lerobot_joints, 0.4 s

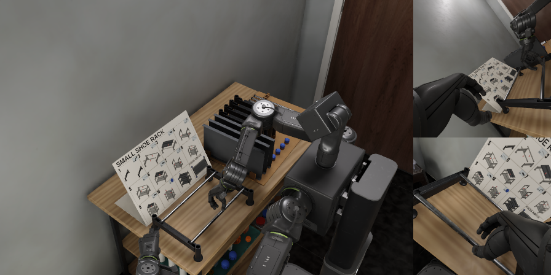R joints 92 -3 -102 104 67 -81 114, 365 147 101, -27 9 -96, 96 1 -27, 21, tips 12 23 104, 20 57 105, 5 55 105, -8 34 56, -18 33 50. L joints 119 107 -119 92 151 -65 -76, 400 460 202, 30 -46 -83, -60 59 -55, 31, tips 9 -18 104, 17 -61 105, 3 -61 105, -8 -34 56, -18 -33 50. Torso joints 690. Base. Camera -214 1020 1407, 44 -60 -67, -81 -59 0
{"right_j1.pos": 92.4, "right_j2.pos": -3.1, "right_j3.pos": -101.6, "right_j4.pos": 104.4, "right_j5.pos": 67.5, "right_j6.pos": -80.8, "right_j7.pos": 113.6, "right_grip.pos": 26, "right_thumb_x.pos": 12.1, "right_thumb_y.pos": 22.5, "right_thumb_z.pos": 104.5, "right_index_x.pos": 20.0, "right_index_y.pos": 56.8, "right_index_z.pos": 105.1, "right_middle_x.pos": 5.1, "right_middle_y.pos": 55.4, "right_middle_z.pos": 105.3, "right_ring_x.pos": -8.1, "right_ring_y.pos": 33.6, "right_ring_z.pos": 55.7, "right_little_x.pos": -17.6, "right_little_y.pos": 32.9, "right_little_z.pos": 49.9, "left_j1.pos": 118.8, "left_j2.pos": 107.1, "left_j3.pos": -119.0, "left_j4.pos": 91.9, "left_j5.pos": 150.5, "left_j6.pos": -64.6, "left_j7.pos": -75.7, "left_grip.pos": 38, "left_thumb_x.pos": 9.1, "left_thumb_y.pos": -18.2, "left_thumb_z.pos": 103.9, "left_index_x.pos": 17.5, "left_index_y.pos": -61.5, "left_index_z.pos": 105.4, "left_middle_x.pos": 3.1, "left_middle_y.pos": -61.2, "left_middle_z.pos": 105.1, "left_ring_x.pos": -8.0, "left_ring_y.pos": -33.8, "left_ring_z.pos": 55.7, "left_little_x.pos": -17.6, "left_little_y.pos": -32.8, "left_little_z.pos": 50.0, "t1.pos": 689.6, "forward.pos": 0.0, "left.pos": 0.0, "turn_left.pos": 0.0}

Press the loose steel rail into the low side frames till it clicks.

{"right_j1.pos": 97.1, "right_j2.pos": -3.6, "right_j3.pos": -106.8, "right_j4.pos": 108.2, "right_j5.pos": 67.6, "right_j6.pos": -81.2, "right_j7.pos": 118.4, "right_grip.pos": 10, "right_thumb_x.pos": 12.6, "right_thumb_y.pos": 28.8, "right_thumb_z.pos": 104.5, "right_index_x.pos": 19.9, "right_index_y.pos": 50.2, "right_index_z.pos": 105.1, "right_middle_x.pos": 5.2, "right_middle_y.pos": 47.1, "right_middle_z.pos": 105.3, "right_ring_x.pos": -8.2, "right_ring_y.pos": 33.6, "right_ring_z.pos": 55.8, "right_little_x.pos": -17.3, "right_little_y.pos": 32.9, "right_little_z.pos": 49.9, "left_j1.pos": 118.4, "left_j2.pos": 107.0, "left_j3.pos": -118.9, "left_j4.pos": 91.9, "left_j5.pos": 150.7, "left_j6.pos": -64.5, "left_j7.pos": -75.9, "left_grip.pos": 38, "left_thumb_x.pos": 9.0, "left_thumb_y.pos": -17.3, "left_thumb_z.pos": 103.9, "left_index_x.pos": 17.6, "left_index_y.pos": -61.7, "left_index_z.pos": 105.6, "left_middle_x.pos": 3.1, "left_middle_y.pos": -61.5, "left_middle_z.pos": 105.1, "left_ring_x.pos": -8.1, "left_ring_y.pos": -33.9, "left_ring_z.pos": 55.7, "left_little_x.pos": -17.4, "left_little_y.pos": -32.7, "left_little_z.pos": 50.1, "t1.pos": 690.3, "forward.pos": 0.0, "left.pos": -0.1, "turn_left.pos": 0.0}
